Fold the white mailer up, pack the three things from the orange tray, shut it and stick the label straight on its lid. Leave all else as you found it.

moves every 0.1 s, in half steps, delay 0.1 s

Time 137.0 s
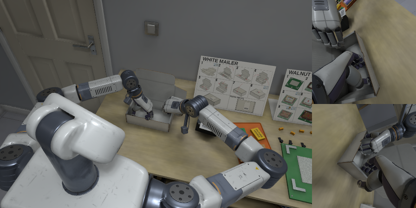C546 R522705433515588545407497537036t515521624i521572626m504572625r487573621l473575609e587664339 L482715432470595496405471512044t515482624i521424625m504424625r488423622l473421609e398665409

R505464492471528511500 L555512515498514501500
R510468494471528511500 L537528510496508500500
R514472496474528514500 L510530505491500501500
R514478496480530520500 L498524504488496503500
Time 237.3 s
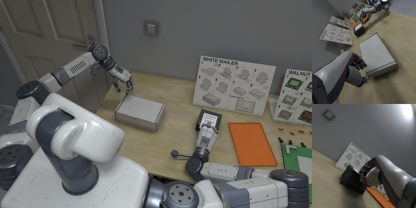C546 R558706410532552579520415548001t515539624i524554626m506555626r490540564l479539558e596658320 L461695459500600500402500520028t515475624i521432625m504432626r487431622l473429609e383656409

R500500496i498494498r500500497l501500497
R496498486
R492494477i499493497m500492496r500500497
R488490470t501506497i498492497r500500497l500500498
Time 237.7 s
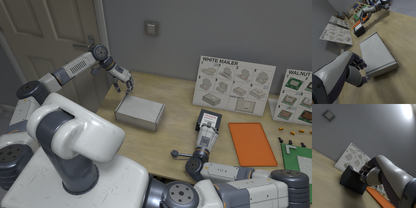C546 R557705409532552579520415548000t515541624i524555626m506555626r490540561l479539555e596658319 L461695459500600500402500520028t515475624i521432625m504432626r487431622l473429609e383656409

R488480470l500500498
R490470473t501508497r500501498l500501498
R488458474
R489444471m500496498r500501498l500501499e508474471
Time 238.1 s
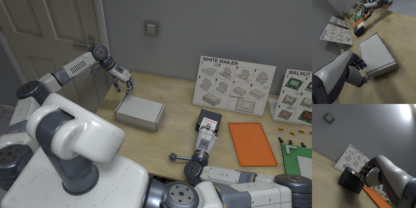C546 R555700402532553579520415549000t515541623i523552625m506552625r490540558l479540552e597656314 L461695459500600500402500520028t515475624i521432625m504432626r487431622l473429609e383656409

R482440476
R476444484
R456460505r499501499l500501499
R433474526
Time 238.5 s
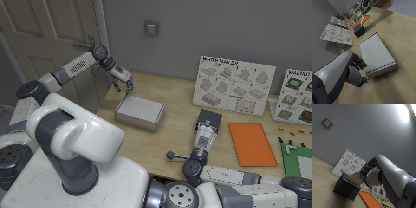C546 R550689399532553579520415549000t515541623i523552625m507552625r490541557l479541551e598653313 L461695459500600500402500520028t515475624i521432625m504432626r487431622l473429609e383656409

R415486545500498500500e468526617
R404492554m499496499r500502499e453528634
R403494557e442528632
R403494557500498500500e433528618
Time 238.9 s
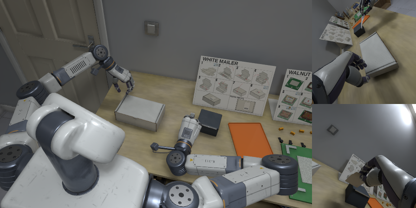C546 R532687409531553579520415549000t515541623i523552625m506552625r490543556l478542551e589659337 L461695459500600500402500520028t515475624i521432625m504432626r487431622l473429609e383656409

R403494557e428528607
R402496555e422530597
R402496555500498500500e425546576
R403494557e421564558
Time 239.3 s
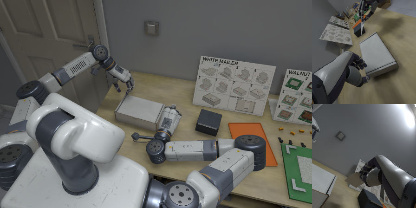C546 R516686418530553579519415549000t515541623i523552625m506552625r490543556l478541551e578663353 L461695459500600500402500520028t515475624i521432625m504432626r487431622l473429609e383656409

R405494556500498500500
R405494556
R404494554502496499500e413512557
R402496555e411506554
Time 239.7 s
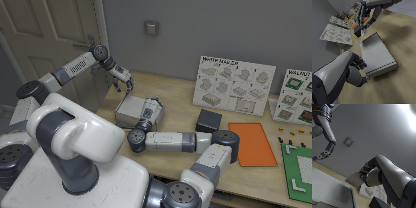C546 R497685430530553579519415550000t515541623i523552625m506552625r490543556l478541551e562673364 L461695459500600500402500520028t515475624i521432625m504432626r487431622l473429609e383656409

R424496544e429502541
R460498523
hold
hold
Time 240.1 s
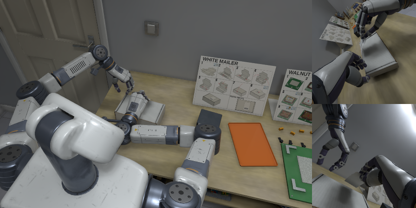C546 R484684437529553580518415550000t515541623i523552625m506552625r490543556l478541551e548674372 L460695459500600500402500520028t515475624i521432625m504432626r487431622l473429609e383656409

hold
R495512496498500497500t500508498i499494498m500497498
R490524495497500492500
R491532494496500493500
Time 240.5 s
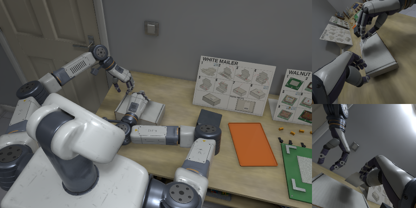C546 R484686436530553580517415550000t515541623i523552625m506552625r490543556l478541551e548674372 L461695459500600500402500520028t515475624i521432625m504432626r487431622l473429609e383656409

R497532495494500499500
R496532490490500504500
R496530486489500505500 L506500498
R495528484484500505500e497510495 L538504485
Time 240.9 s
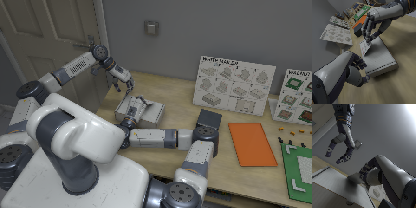C546 R483692435530556577516417554000t515541624i523552625m507552625r490543556l478541551e547677372 L461695459500600500402500520028t515475624i521432625m504432626r487431622l473429609e383656409

R495526484483500506500e498508497 L577506472
R496526486481500507500e498508497 L603508461
R497526488481500507500 L604508462
R497518492486500504500 L596510465
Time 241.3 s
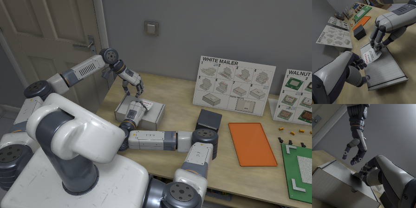C546 R482698431528566570520425563000t515541624i523552625m507552625r490543556l478541551e546679371 L475696454500600499402500520028t515475624i521432625m504432626r487431622l473429609e390657410

L579516471
L549526481
L521534492
L502532499
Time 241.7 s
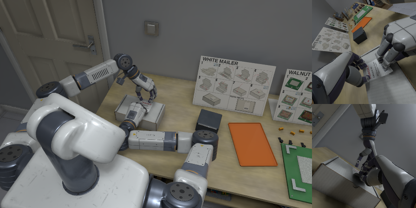C546 R482699431527569567521428566000t515541624i523552625m507552625r490543556l478541551e546680370 L489700449500600500402500520028t515475624i521432625m504432626r487431622l473429609e400659411

L498526501
L498516501
Rt500504498i499496498m500498499
hold
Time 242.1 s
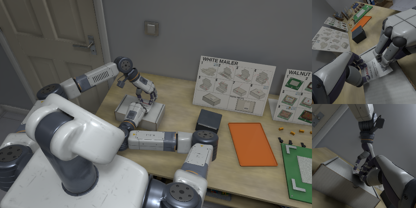C546 R481699430527569567520428566000t515541624i524552625m507552625r490543556l478541551e546680370 L489702449500600500402500520028t515475624i521432625m504432625r487431622l473429609e400661410

Rr500500501 Lt500499500i501499500
Lm499499500
hold
hold
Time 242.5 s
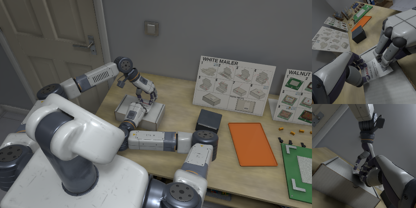C546 R481699430527569567520428566000t515540623i523552625m507552625r490543556l478541551e546680370 L489702449500600500402500520028t515475624i521432625m504432625r487431622l473429609e400661410

Rt500503500i500498500m500499500 Lm500498501
Rt501500500i500501500m500500501
Rt500498500i500502500m500502500 L498514501500500500500
Rt500496500i500504500m500504500
Rt500490500i500510500m500512499r500499502l500499501 Li499499501
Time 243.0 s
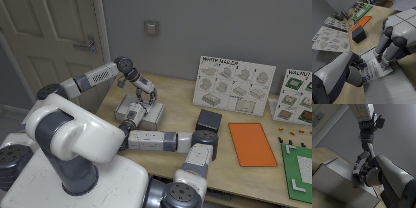C546 R481699430527569567520428566000t515539624i524553625m507553625r490543556l478541551e546680370 L489702449500600500402500520028t515475624i522432625m504432625r487431622l473429609e400661410

Rt500488500i500510500r500498503l501497503 Lt500499501
Rt500488500r500497504l500498505
Rt500491500r500499506 Lm500498501
Rt500493500l500500502
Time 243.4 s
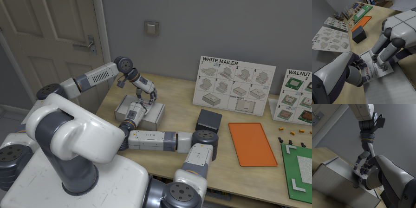C546 R481699431527569567520428566020t515529624i524563625m507564625r490541559l479539554e546680370 L489702449500600500402500520028t515475625i521432626m504431625r487431622l473429609e400661410

Rr500500504l501500502 Lt500499500
R497498492t499496500 Li500499500
R493498481r500500502
R488496470t499502500l500500502
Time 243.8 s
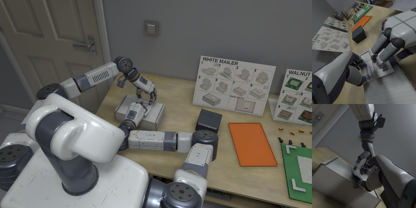C546 R481699430527569567520428566026t515523624i524564625m507565625r490540565l479539557e546681370 L489702449500600500402500520028t515474625i521432626m504431625r487431622l473429609e400661410

R489498467498498501500t500506500 Lm500499501
R489498464495494503500l500500502e504526483 Lt500500499
R492500453488484508500e519528474
R493506452488480510500e531522471
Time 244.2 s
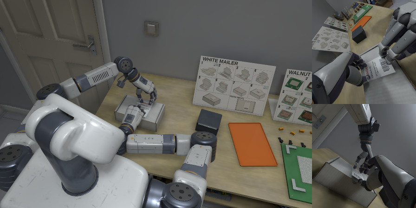C546 R479698423524571566519430568022t515528624i524564625m507565625r490541566l479539559e546685367 L489702449500600500402500520028t515475625i521432626m504431625r487431622l473429609e400661410

R496520464491480508500e534510476 Li500499500m500499501
R499538479496482505500e529510475
R500554493499486503500e527512476
R505554504503490501500 Lt500499500
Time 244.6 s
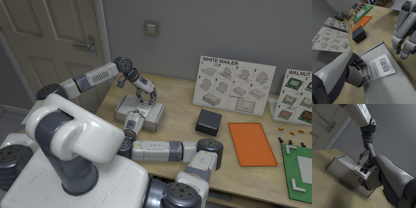C546 R477702416513575565514434574021t515529624i524564625m507565625r490541566l479539559e551686364 L489702449501600500402501520028t515475624i521432625m504432625r487431622l473429609e400661410

R507546515502494499500
R505530516502496499500
hold
Lt500498500
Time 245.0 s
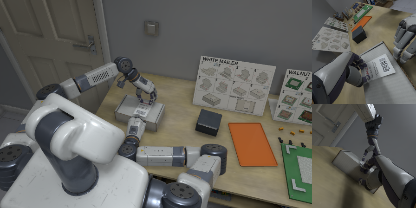C546 R478710417509574566510433573020t515529624i524564625m507564624r490541566l479539559e554688361 L489702449501600500402501520028t515475624i521432625m504432625r487431622l473429609e400661410

R503504505m499501501
Rt500501501m499502502
L501502502500500500500
hold
Lm501499501
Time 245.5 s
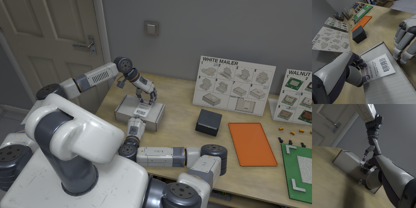C546 R478711417509574567510432573020t515529625i524564625m506564625r490541566l479539559e555688360 L489702449501600501402501520027t515474624i521431626m504431626r487431622l473429609e400661410

Lt500501500m501499500
Rm500502501 L498504501i500501500
L501500502500500500500m500499500
hold
hold
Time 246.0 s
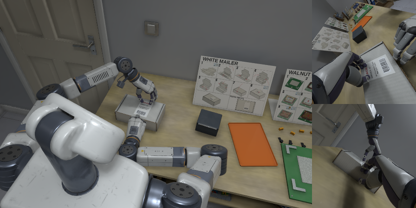C546 R478711418509574567510433573020t515529625i524564625m506565626r490541566l479539559e555688360 L489702449501600501402501520028t515474624i521432626m505431626r487431622l473429609e400661410

Rm501501500 L500500500m499500500
Lm499501500
Rm501500499 Lt500503500i500497500m500498500r500497500l500497500
hold
hold
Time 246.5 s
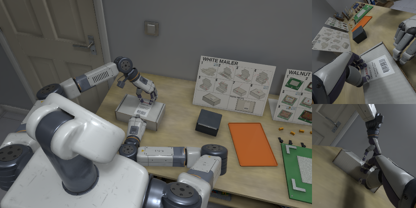C546 R478711418509574567510433573020t515529625i524564625m507565625r490541566l479539559e555688360 L489702449501600501402501520030t515476624i521431626m504430626r487429622l473428609e400661410

hold
Rm499500500 L497504495498500501500t500503500i500497500m500498500r500498500l500498500
L491512482499500503500
L485514469i500498500m500498500
L484514463m500498500
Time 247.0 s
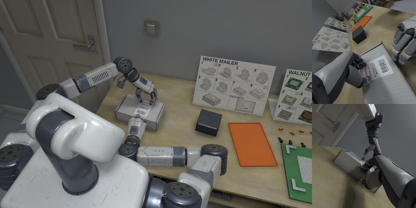C546 R478711418509574567510433573020t515529625i524564625m506565625r490541566l479539559e555688360 L488702447501600501402500520037t515479624i521427625m504428625r487426622l472425609e397662410

L485514465m500498500
L486514466
L486514464i501500500
L485514462t502501501
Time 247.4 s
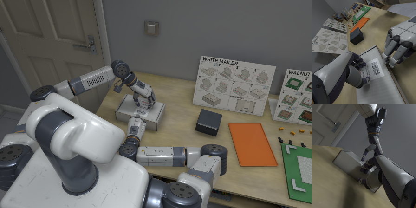C546 R478711418509574567510433573020t515529625i524564625m506565625r490541566l479539559e555688360 L486703440501600501402501520038t514479624i520427625m504426625r487426622l472425609e391663409

L485514462m500499501
L485514465
L486514464
Rm501500501 L486514464t504501500e475500494
